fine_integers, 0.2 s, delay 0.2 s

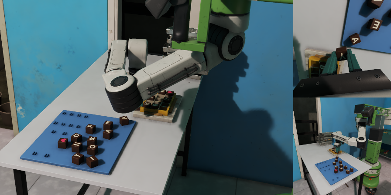R 638 -91 95, 0 1 -100, 93 36 0, 29. Base. Camera 289 1256 811, 20 -87 -45, -97 -24 4
63815,-9127,9475,-17757,-25907,-98,2923,0,0,0

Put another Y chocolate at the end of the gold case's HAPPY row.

62504,-21580,9514,-8584,-30215,-9,2723,-2,-4,-4
